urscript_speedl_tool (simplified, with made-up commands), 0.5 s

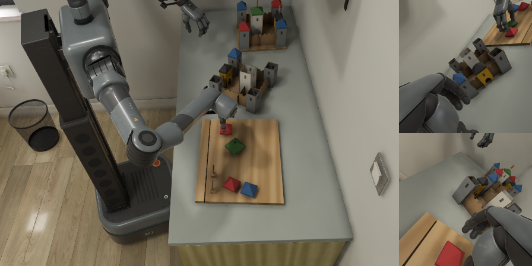R 9 1146 1003, 0 100 0, 13 0 99, 66, tips 17 5 124, 27 88 125, 6 88 125, -13 41 67. L -105 1041 1468, 1 100 0, -86 0 51, 45, tips 17 -16 123, 26 -78 124, 6 -78 124, -15 -78 121. Base. Camera 1232, -6 77 64, 100 8 0

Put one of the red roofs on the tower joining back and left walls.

right: speedl(in_tool([-0.001, 0.000, 0.025, 0.00, 0.00, -0.02]), a=5)
right: rq_move(90)
right: set_thumb([0.000, 0.007, 0.000])
right: set_index([0.000, -0.003, 0.000])
right: set_middle([0.000, -0.003, 0.000])
right: set_ring([0.000, 0.000, 0.000])
left: speedl(in_tool([0.000, 0.000, 0.000, 0.00, 0.00, 0.00]), a=5)
left: rq_move(134)
left: set_thumb([0.000, 0.000, 0.000])
left: set_index([0.000, 0.000, 0.000])
left: set_middle([0.000, 0.000, 0.000])
left: set_ring([0.000, 0.000, 0.000])
set_base([0.000, 0.000, 0.000])
